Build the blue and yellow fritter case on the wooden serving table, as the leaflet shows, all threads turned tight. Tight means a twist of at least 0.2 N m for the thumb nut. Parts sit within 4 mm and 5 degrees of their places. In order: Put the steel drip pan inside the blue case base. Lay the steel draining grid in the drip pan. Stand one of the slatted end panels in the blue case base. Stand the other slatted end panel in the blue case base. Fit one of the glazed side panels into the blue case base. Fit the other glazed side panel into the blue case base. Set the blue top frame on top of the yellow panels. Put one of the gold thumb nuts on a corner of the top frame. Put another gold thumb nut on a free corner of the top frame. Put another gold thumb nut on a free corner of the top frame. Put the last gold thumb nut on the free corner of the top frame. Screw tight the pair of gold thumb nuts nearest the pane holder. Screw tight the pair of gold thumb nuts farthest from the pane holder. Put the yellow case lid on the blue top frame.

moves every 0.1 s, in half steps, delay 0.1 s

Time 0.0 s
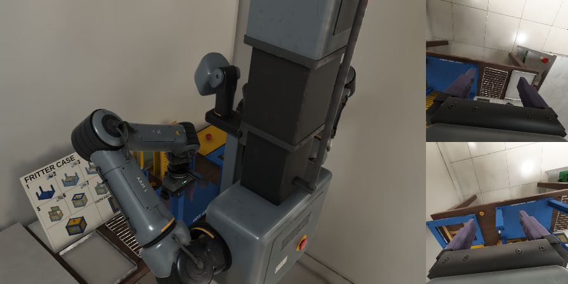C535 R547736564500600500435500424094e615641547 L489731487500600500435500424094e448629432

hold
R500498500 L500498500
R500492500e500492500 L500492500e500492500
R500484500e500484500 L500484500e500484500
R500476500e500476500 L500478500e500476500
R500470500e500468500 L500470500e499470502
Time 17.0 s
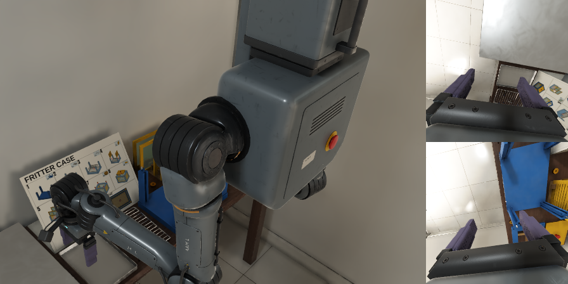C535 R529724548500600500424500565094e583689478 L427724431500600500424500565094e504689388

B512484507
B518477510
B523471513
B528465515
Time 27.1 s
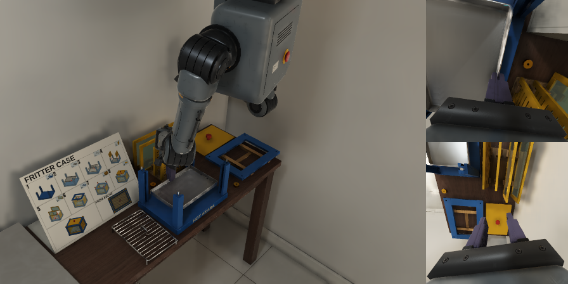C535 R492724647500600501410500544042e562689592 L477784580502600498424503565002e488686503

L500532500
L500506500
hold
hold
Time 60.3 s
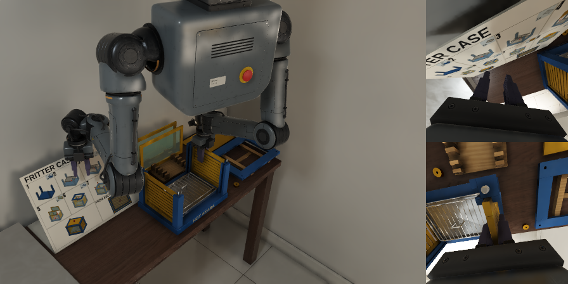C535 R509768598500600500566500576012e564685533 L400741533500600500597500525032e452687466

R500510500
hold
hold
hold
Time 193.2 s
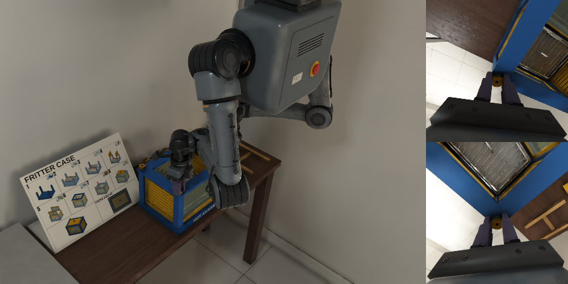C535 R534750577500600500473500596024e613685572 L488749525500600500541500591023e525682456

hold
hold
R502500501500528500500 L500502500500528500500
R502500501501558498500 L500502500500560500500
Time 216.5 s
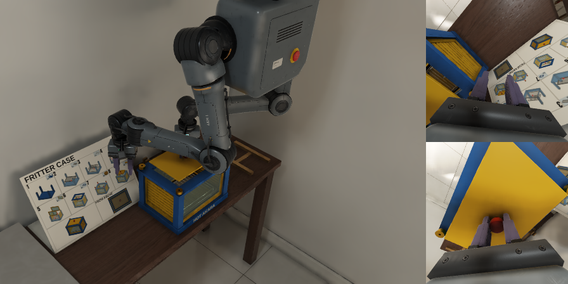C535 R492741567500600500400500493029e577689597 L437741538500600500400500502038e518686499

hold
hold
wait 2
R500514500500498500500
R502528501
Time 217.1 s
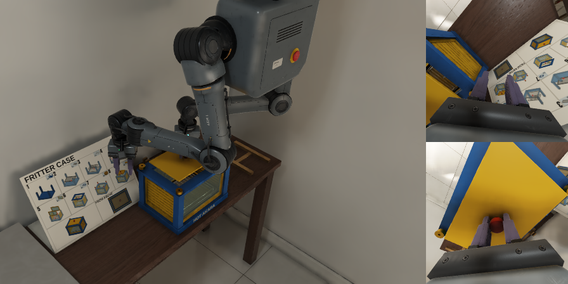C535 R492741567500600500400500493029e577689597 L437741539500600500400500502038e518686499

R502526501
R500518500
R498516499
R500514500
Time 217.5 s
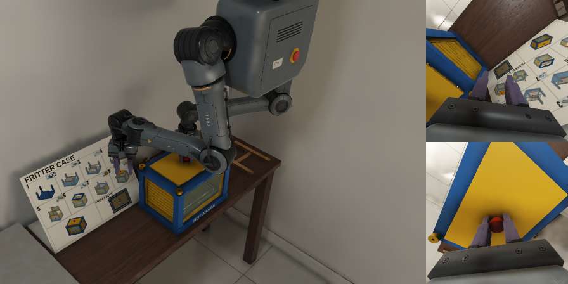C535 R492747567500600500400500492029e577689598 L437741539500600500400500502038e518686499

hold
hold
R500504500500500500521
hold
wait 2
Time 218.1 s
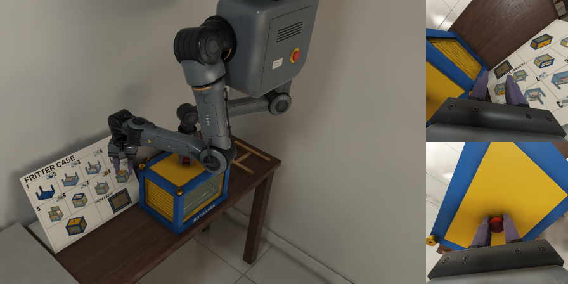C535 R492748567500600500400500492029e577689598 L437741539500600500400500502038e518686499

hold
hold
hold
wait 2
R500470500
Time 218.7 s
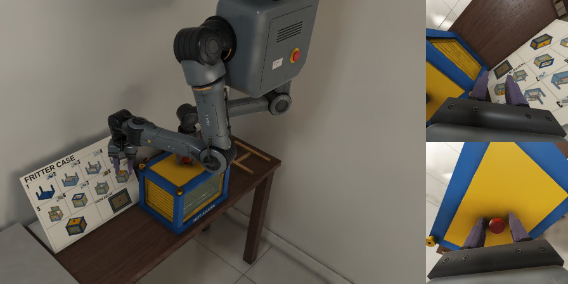C535 R492749567500600500400500492050e577689598 L437741539500600500400500502038e518686499

R502442505500500500510
R515440534
R534452565500500500520e551500499
R548474589
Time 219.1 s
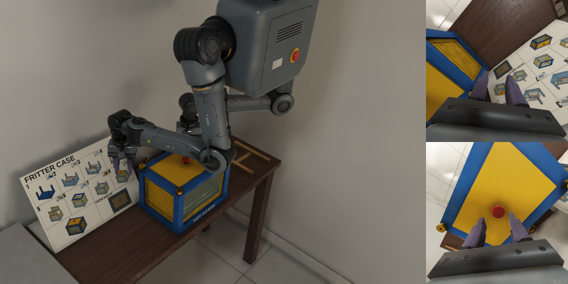C535 R494738572500600499400500492050e580689598 L437741538500600500400500502038e518686499

R554492599
R555502602
R552506599
R542506581
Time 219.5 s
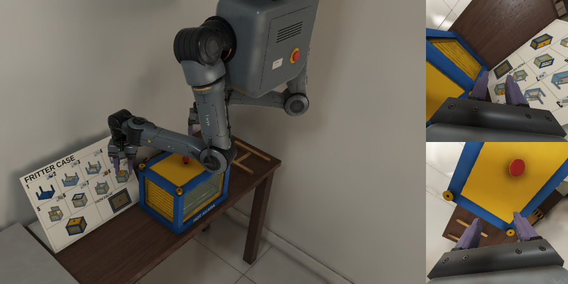C535 R506736594500600499400500492070e595687596 L437741539500600500400500502038e518686499

R531504559
R516502532
hold
hold
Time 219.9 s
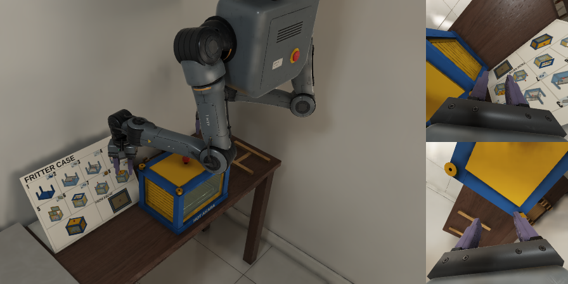C535 R512736605500600499400500492070e601685593 L437741539500600500400500502038e518686499

hold
hold
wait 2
R499500497
hold
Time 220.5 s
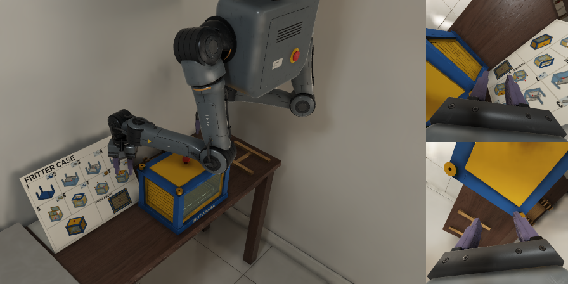C535 R512736605500600500400500492070e601686593 L437741539500600500400500502038e518686499

hold
hold
hold
hold
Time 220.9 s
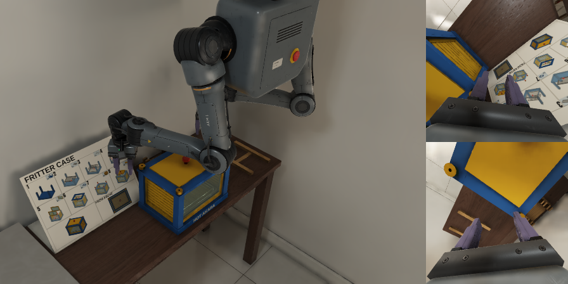C535 R512736605500600500400500492070e601686593 L437741539500600500400500502038e518686499

hold
hold
hold
hold
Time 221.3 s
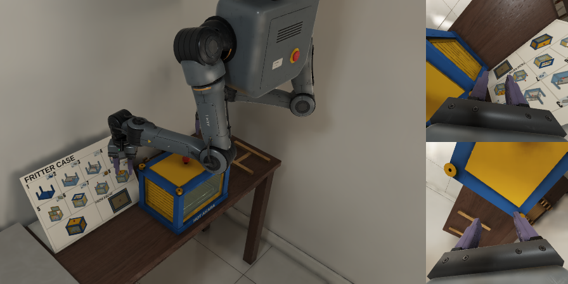C535 R512736605500600500400500492070e601686593 L437741539500600500400500502038e518686499

done
